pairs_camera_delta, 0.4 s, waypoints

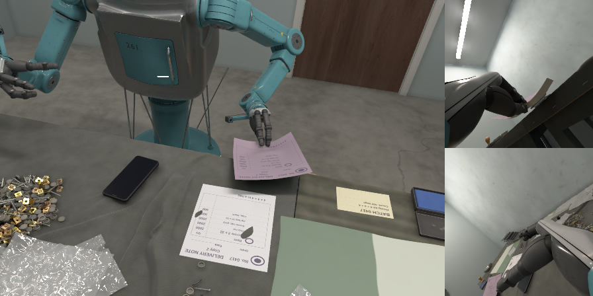R -422 -166 873, 100 7 -7, -10 62 -78, 96, tips 15 -12 123, 21 106 124, 4 106 125. L 113 -16 1032, 10 88 -46, -9 47 88, 0, tips 15 -39 125, 21 -48 125, 4 -47 126. Camera 1396, 4 -77 -64

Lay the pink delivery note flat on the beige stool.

R: position x=+0 y=+0 z=+0 | L: position x=+118 y=-25 z=+64 rotation rx=+1.1 ry=-9.6 rz=-7.8 thumb thumb_x=+1 thumb_y=-9 thumb_z=-2 index index_x=+0 index_y=+2 index_z=-2 middle middle_x=+0 middle_y=+3 middle_z=-2
